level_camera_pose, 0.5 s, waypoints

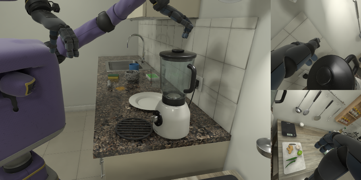R -219 80 521, 0 100 0, 83 0 -56, 83, tips 17 -11 104, 26 92 107, 7 92 107. L 155 49 694, 3 100 -3, -99 3 -16, 0, tips 59 -81 68, 26 -78 102, 7 -78 102. Camera 482, 0 37 93, 100 0 0
R445520380500600500583500444083t500500500i500500500m500500500 L539512423503600497401503484000t500500500i500500500m500500500

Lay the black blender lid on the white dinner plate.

L538513423502600499401502484000t503503502
